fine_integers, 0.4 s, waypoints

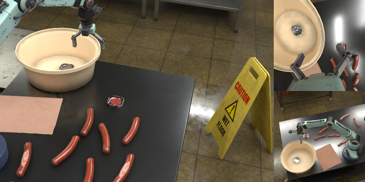R 465 -201 179, 14 1 -99, 10 -100 0, 92. Camera -684 -618 906, 78 15 -60, 23 -97 5
46524,-20097,17913,-31255,-1542,-2250,9199

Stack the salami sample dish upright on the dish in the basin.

38930,-33171,7880,-31367,-1564,-30,9200
